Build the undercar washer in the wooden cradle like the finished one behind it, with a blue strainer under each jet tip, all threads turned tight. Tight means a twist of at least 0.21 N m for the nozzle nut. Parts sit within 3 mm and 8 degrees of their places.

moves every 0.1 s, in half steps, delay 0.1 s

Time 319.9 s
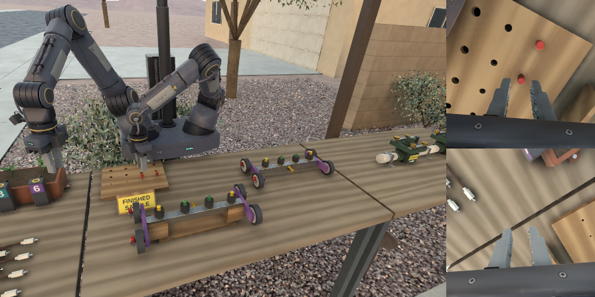C528 R376614413500600500512500599022e370512480 L424644464500600500567500425026e484535482

L502520502
L502526502e491528479
L502524502
L502520502
L500514502
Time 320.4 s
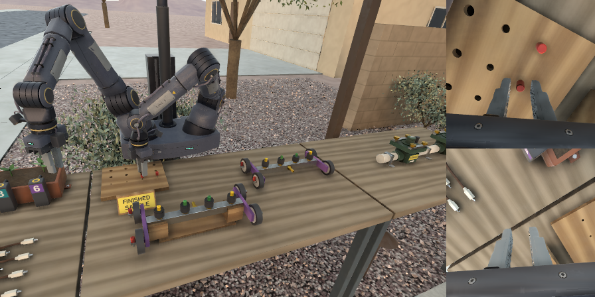C528 R376614413500600500512500599022e370512480 L425650464500600500566500425026e483539479

L500508502
hold
hold
L502496502500500502493
hold
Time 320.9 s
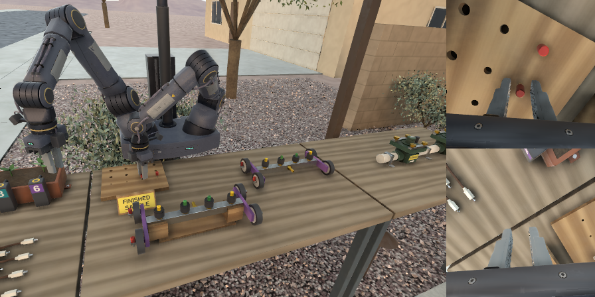C528 R376614413500600500512500599022e370512480 L425653464500600500566500425026e482540478

L500496502500500500500
L500496502500500500493
L500496502500500500493
L502496502500500500494
L500498502500500500495
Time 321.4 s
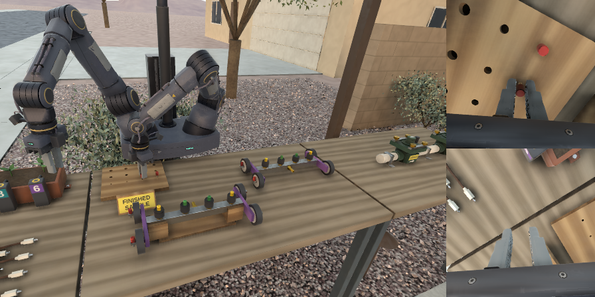C528 R376614413500600500512500599022e370512480 L425653464500600500566500425012e482540478

hold
L500496502
L500488502498500500496
L502476502498500500504
L506458501500502500500
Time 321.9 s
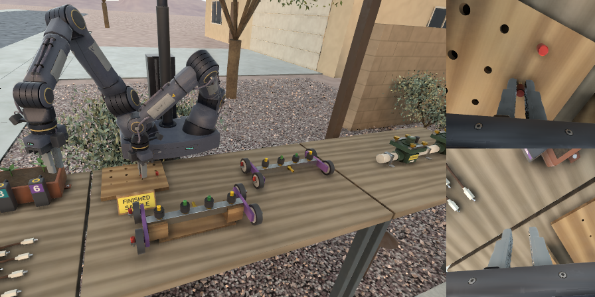C528 R376614413500600500512500599022e370512480 L425652464500600500566500425010e482539479

L514440498
R502496502 L529428490500504500500
L548424483500506500500
L567428474500506500500
L580438468500508500500
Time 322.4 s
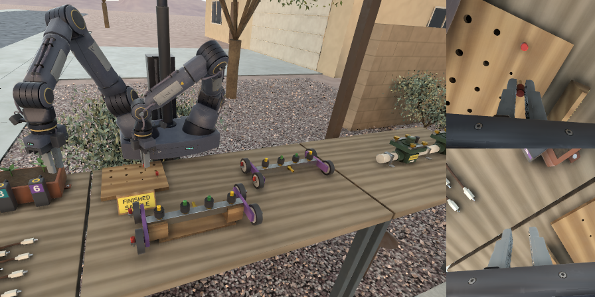C528 R376614413500600500512500599022e370512480 L431636462500600500564500423011e492531484

L588452465500508500500
L594458462500508500500e571502518
L596466462500508498500e567508517
L598474462500508498500
L598478462500508500500
